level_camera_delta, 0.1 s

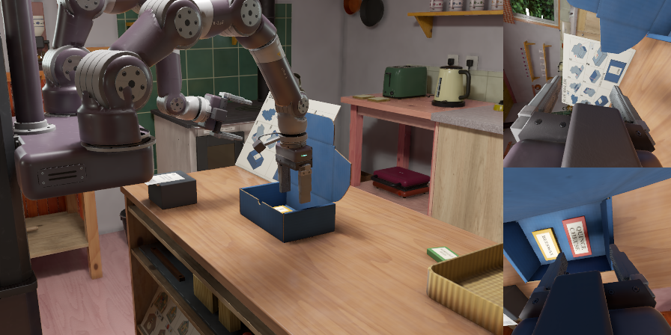R 102 412 1261, 4 100 4, 46 2 -89, 82. L -32 271 1504, 81 30 51, -26 95 -15, 94. Base. Camera 516, 0 26 96, 100 1 0

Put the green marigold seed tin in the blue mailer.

R520492449507504490500 L501500499500500500500 B500500500
